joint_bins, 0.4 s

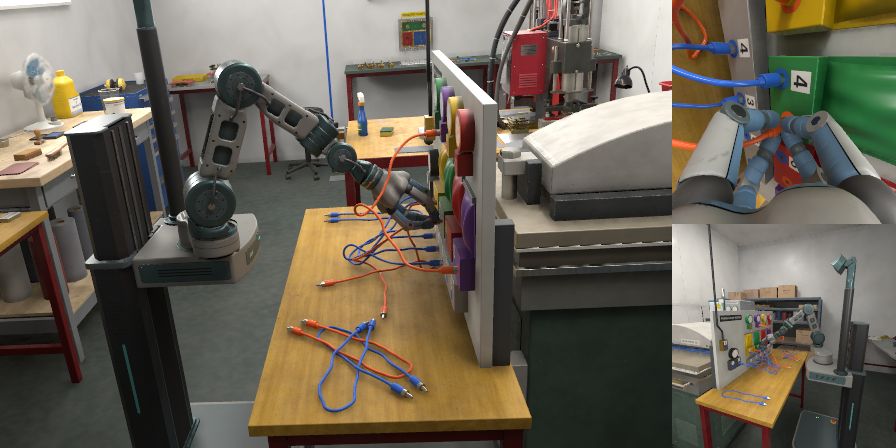R joints 66 -84 14 125 14 -9 59, 634 -65 988, 79 1 -61, 44 -70 56, 9, tips 0 -20 155, 8 0 157, 0 8 157, -19 0 156. Torso joints 582. Base. Camera 522 -1462 1522, -8 93 -36, 100 6 -7

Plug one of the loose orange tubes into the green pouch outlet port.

126 132 132 123 126 128 126 0 128 136 120 120 128 112 128 120 112 137 128 113 128 128 128 128
